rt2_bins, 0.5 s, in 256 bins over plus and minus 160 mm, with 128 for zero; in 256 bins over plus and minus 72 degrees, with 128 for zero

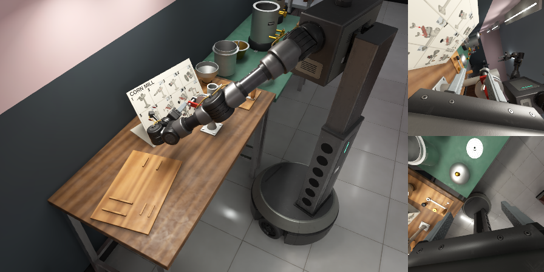R 401 -299 441, 0 0 -100, -42 -91 0, 110. L 447 538 204, 29 -96 -1, -49 -15 86, 46. Base. Camera -461 1299 1155, 51 -51 -69, -71 -70 -1

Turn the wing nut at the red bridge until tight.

0 128 129 128 128 128 128 0 101 120 122 120 151 127 147 128 128 128
